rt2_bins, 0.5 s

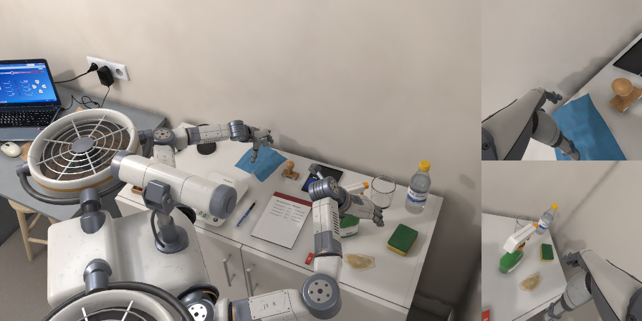R 531 9 232, 0 0 -100, 100 0 0, 96, tips 15 -12 123, 21 106 124, 4 106 125, -13 107 122, -28 104 102. L 427 554 70, 3 8 -100, -79 -61 -7, 96, tips 15 12 123, 24 -106 124, 6 -106 125, -10 -40 66, -21 -39 60. Camera 95 -703 1303, 14 70 -70, 95 -29 -10

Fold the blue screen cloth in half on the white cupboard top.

0 128 128 128 128 128 128 0 128 128 128 128 128 128 128 128 128 128 128 128 128 128 128 121 142 115 122 133 112 0 128 128 128 128 128 128 128 128 128 128 128 128 128 128 128
